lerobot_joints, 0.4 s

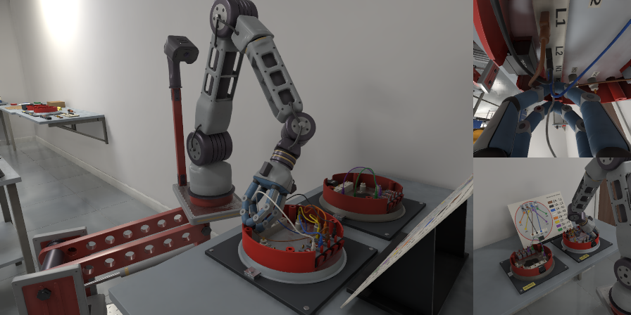R joints 71 15 131 -58 49 43, 291 -432 71, -59 -24 -77, 37 -93 0, 0, tips 18 -7 145, 18 8 146, -18 6 147, -18 -4 147. Torso joints 285. Base. Camera 23 -1037 414, 34 90 -27, 93 -36 -2
{"j1.pos": 71.4, "j2.pos": 15.4, "j3.pos": 130.7, "j4.pos": -57.9, "j5.pos": 48.9, "j6.pos": 42.7, "grip.pos": 0, "thumb_x.pos": 17.6, "thumb_y.pos": -6.9, "thumb_z.pos": 144.8, "index_x.pos": 18.4, "index_y.pos": 8.0, "index_z.pos": 146.2, "middle_x.pos": -18.4, "middle_y.pos": 5.6, "middle_z.pos": 147.2, "ring_x.pos": -18.4, "ring_y.pos": -3.7, "ring_z.pos": 147.1, "t1.pos": 285.1, "forward.pos": 0.0, "left.pos": 0.0, "turn_left.pos": 0.0}

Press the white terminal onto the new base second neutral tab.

{"j1.pos": 71.4, "j2.pos": 15.5, "j3.pos": 130.7, "j4.pos": -57.8, "j5.pos": 49.0, "j6.pos": 42.5, "grip.pos": 0, "thumb_x.pos": 18.4, "thumb_y.pos": 15.8, "thumb_z.pos": 130.9, "index_x.pos": 18.4, "index_y.pos": -28.3, "index_z.pos": 121.8, "middle_x.pos": -18.4, "middle_y.pos": -32.2, "middle_z.pos": 120.3, "ring_x.pos": -18.4, "ring_y.pos": 33.9, "ring_z.pos": 119.4, "t1.pos": 284.9, "forward.pos": 0.0, "left.pos": 0.0, "turn_left.pos": 0.0}
